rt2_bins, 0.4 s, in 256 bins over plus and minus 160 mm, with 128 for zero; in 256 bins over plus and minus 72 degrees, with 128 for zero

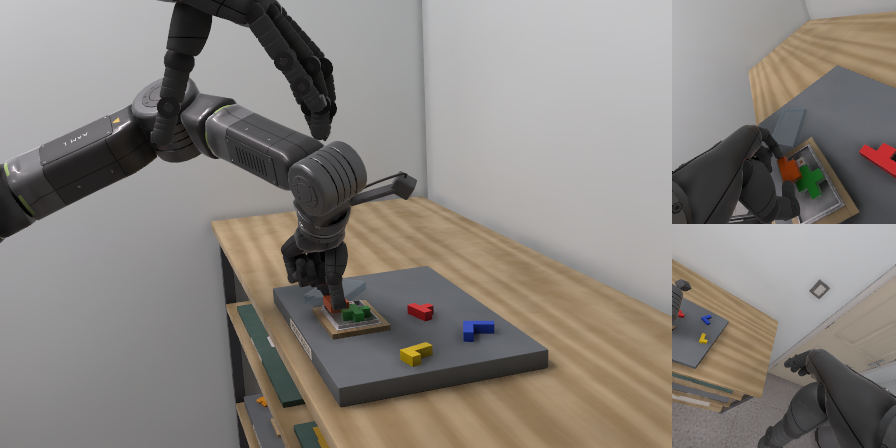R 508 -238 339, 0 0 -100, 100 0 0, 96, tips 15 -12 123, 21 106 124, 4 106 125, -13 107 122, -28 104 102. L 571 162 46, 3 1 -100, 24 -97 0, 21, tips 17 -22 107, 17 -70 108, 6 -45 63, -11 -42 56, -22 -41 51. Camera 562 -812 401, 2 97 -24, 100 -4 -6

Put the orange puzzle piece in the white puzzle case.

0 128 128 128 128 128 128 0 128 128 128 128 128 128 128 128 128 128 128 128 128 128 128 128 128 125 128 128 128 240 128 128 128 128 128 128 128 128 128 128 128 128 128 128 128
